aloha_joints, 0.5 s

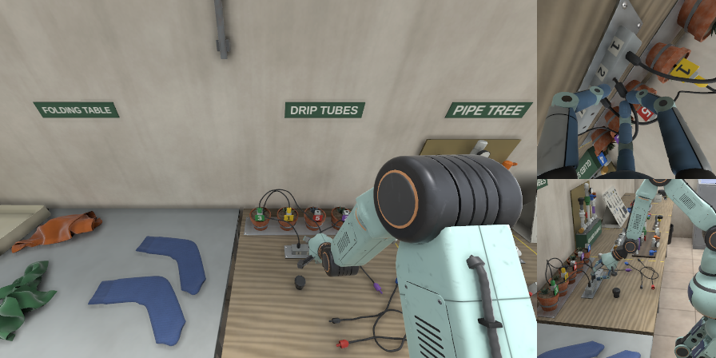R joints -3 31 127 -1 -34 0, 551 33 904, 75 5 -66, 66 5 75, 19, tips 0 -34 147, 9 3 145, -8 2 146. Torso joints 282. Base. Camera 60 210 1550, 82 0 -58, 0 -100 0
[-0.053, 0.548, 2.211, -0.012, -0.593, -0.008, 0.13, 0.000, -0.034, 0.147, 0.009, 0.003, 0.145, -0.008, 0.002, 0.146, 0.282, 0.000, 0.000, 0.000]

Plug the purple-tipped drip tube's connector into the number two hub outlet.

[-0.052, 0.574, 2.194, -0.013, -0.603, -0.009, 0.03, 0.000, -0.034, 0.147, 0.004, 0.003, 0.144, -0.002, 0.001, 0.143, 0.282, 0.000, 0.000, 0.000]
